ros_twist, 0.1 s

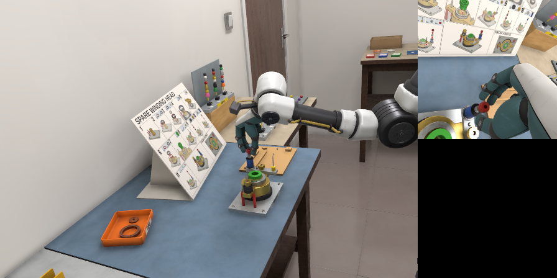R 499 -393 128, 0 0 -100, 50 -87 0, 21, tips 14 29 124, 24 66 126, 6 66 125, -10 41 62, -22 40 56. Base. Camera 550 590 567, 6 -93 -37, -99 -1 -13

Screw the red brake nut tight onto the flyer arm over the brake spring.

twist: {linear: {x: -0.002, y: -0.004, z: 0.000}, angular: {x: -0.01, y: 0.01, z: 1.97}}
gripper: {position: 0.021}
thumb: {thumb_x: 0.000, thumb_y: 0.000, thumb_z: 0.000}
index: {index_x: 0.000, index_y: 0.000, index_z: 0.000}
middle: {middle_x: 0.000, middle_y: 0.000, middle_z: 0.000}
ring: {ring_x: 0.000, ring_y: 0.000, ring_z: 0.000}
little: {little_x: 0.000, little_y: 0.000, little_z: 0.000}
cmd_vel: {linear: {x: 0.000, y: 0.000}, angular: {z: 0.00}}
